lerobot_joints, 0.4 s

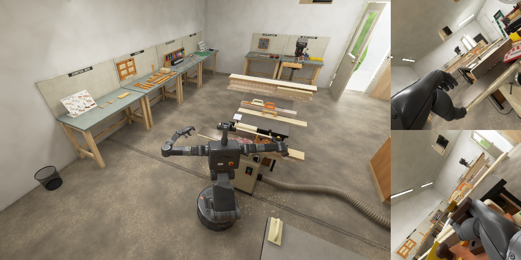R joints 48 100 -100 71 69 74 123, 346 -653 963, 70 70 10, 69 -71 11, 0, tips 15 50 119, 22 52 126, 4 44 121, -13 47 122, -27 49 109. L joints 52 92 -49 116 -29 25 115, 458 284 1011, 42 -46 -78, -53 57 -62, 57, tips 15 -11 125, 21 -83 125, 4 -83 126, -12 -84 122, -27 -85 109. Torso joints 231. Base. Camera -1223 325 2289, 80 -4 -59, -5 -100 -1
{"right_j1.pos": 48.1, "right_j2.pos": 100.1, "right_j3.pos": -100.1, "right_j4.pos": 70.5, "right_j5.pos": 69.5, "right_j6.pos": 74.3, "right_j7.pos": 123.1, "right_grip.pos": 0, "right_thumb_x.pos": 15.0, "right_thumb_y.pos": 50.2, "right_thumb_z.pos": 118.9, "right_index_x.pos": 22.1, "right_index_y.pos": 51.5, "right_index_z.pos": 125.6, "right_middle_x.pos": 3.9, "right_middle_y.pos": 43.6, "right_middle_z.pos": 121.5, "right_ring_x.pos": -12.6, "right_ring_y.pos": 47.4, "right_ring_z.pos": 122.0, "right_little_x.pos": -26.8, "right_little_y.pos": 49.0, "right_little_z.pos": 108.5, "left_j1.pos": 51.5, "left_j2.pos": 91.7, "left_j3.pos": -48.7, "left_j4.pos": 115.8, "left_j5.pos": -28.6, "left_j6.pos": 25.1, "left_j7.pos": 115.1, "left_grip.pos": 60, "left_thumb_x.pos": 15.1, "left_thumb_y.pos": -10.5, "left_thumb_z.pos": 124.7, "left_index_x.pos": 20.9, "left_index_y.pos": -82.9, "left_index_z.pos": 125.5, "left_middle_x.pos": 4.4, "left_middle_y.pos": -82.6, "left_middle_z.pos": 125.5, "left_ring_x.pos": -12.2, "left_ring_y.pos": -83.6, "left_ring_z.pos": 121.7, "left_little_x.pos": -27.2, "left_little_y.pos": -85.2, "left_little_z.pos": 109.3, "t1.pos": 231.3, "forward.pos": 0.0, "left.pos": 0.0, "turn_left.pos": 0.0}

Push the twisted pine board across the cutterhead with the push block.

{"right_j1.pos": 49.4, "right_j2.pos": 99.2, "right_j3.pos": -98.5, "right_j4.pos": 82.2, "right_j5.pos": 73.4, "right_j6.pos": 69.6, "right_j7.pos": 115.2, "right_grip.pos": 0, "right_thumb_x.pos": 22.9, "right_thumb_y.pos": 86.3, "right_thumb_z.pos": 91.0, "right_index_x.pos": 17.4, "right_index_y.pos": 20.8, "right_index_z.pos": 107.6, "right_middle_x.pos": 5.7, "right_middle_y.pos": 36.3, "right_middle_z.pos": 116.4, "right_ring_x.pos": -12.6, "right_ring_y.pos": 47.3, "right_ring_z.pos": 122.0, "right_little_x.pos": -26.8, "right_little_y.pos": 47.6, "right_little_z.pos": 108.5, "left_j1.pos": 51.6, "left_j2.pos": 91.5, "left_j3.pos": -48.5, "left_j4.pos": 115.7, "left_j5.pos": -29.1, "left_j6.pos": 25.2, "left_j7.pos": 115.8, "left_grip.pos": 60, "left_thumb_x.pos": 15.2, "left_thumb_y.pos": -10.2, "left_thumb_z.pos": 124.7, "left_index_x.pos": 21.7, "left_index_y.pos": -82.9, "left_index_z.pos": 125.5, "left_middle_x.pos": 4.4, "left_middle_y.pos": -82.8, "left_middle_z.pos": 125.6, "left_ring_x.pos": -12.2, "left_ring_y.pos": -83.9, "left_ring_z.pos": 121.7, "left_little_x.pos": -27.2, "left_little_y.pos": -85.3, "left_little_z.pos": 109.3, "t1.pos": 230.7, "forward.pos": 0.0, "left.pos": -0.3, "turn_left.pos": 0.0}
